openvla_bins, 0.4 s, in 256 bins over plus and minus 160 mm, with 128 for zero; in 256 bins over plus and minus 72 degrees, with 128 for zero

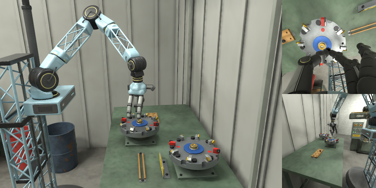R -11 93 1425, 4 95 32, -32 31 -89, 0, tips 0 -12 176, 30 95 176, 0 10 179, -30 95 176. Base. Camera 1595, -3 -95 -31

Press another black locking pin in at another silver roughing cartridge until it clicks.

113 172 90 128 130 129 0 128 128 128 128 128 128 128 128 128 128 128 128 128 128 128
